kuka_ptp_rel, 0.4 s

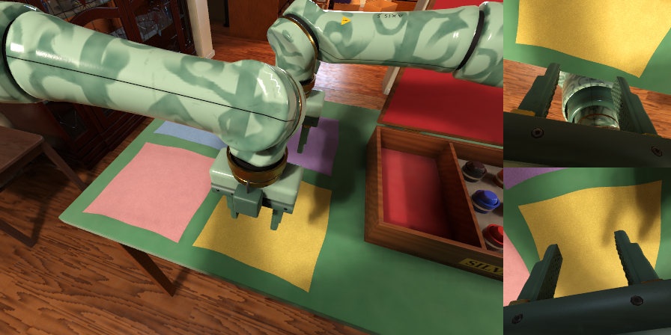R joints 113 26 -101 90 -112 101 -125, 549 -113 145, 1 -1 -100, -40 -92 0, 57. L joints 117 7 -100 110 129 -94 105, 383 -32 147, 2 0 -100, -40 -92 -1, 56. Torso joints 236. Base. Head -6 49. Camera 189 -7 487, 66 -7 -75, -10 -100 0

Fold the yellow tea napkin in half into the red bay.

R: PTP_REL {A1 -2.79, A2 0.65, A3 -0.62, A4 0.93, A5 -1.42, A6 -2.67, A7 2.25}
L: PTP_REL {A1 -3.03, A2 -0.62, A3 -1.93, A4 0.14, A5 -4.39, A6 1.68, A7 -0.10}
SET_base({forward 0.1, left 0.4, turn_left 0.04})
